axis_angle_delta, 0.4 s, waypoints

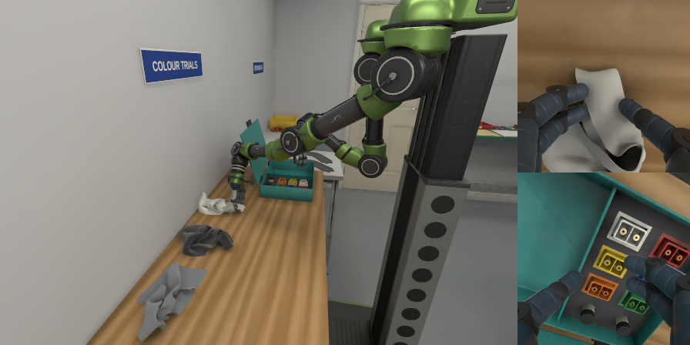R 359 -381 1003, 0 0 -100, -51 86 0, 40, tips 0 -29 146, 12 28 147, -12 28 146. L 600 -79 899, 1 0 -100, 8 100 0, 28, tips 0 23 145, 12 -22 146, -12 -22 146. Base. Camera 276 944 1494, 20 -90 -38, -98 -21 0

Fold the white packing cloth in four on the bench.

right position: 0.0 0.0 0.0; gripper: 4.0; thumb: 0.0 0.0 0.0; index: 0.0 0.0 0.0; middle: 0.0 0.0 0.0
left position: -0.5 0.3 -1.1; rotation: -0.06 -0.96 0.29 8.6; gripper: 2.8; thumb: 0.0 0.0 0.0; index: 0.0 0.0 0.0; middle: 0.0 0.1 0.0
base: 0.0 0.0 0.0
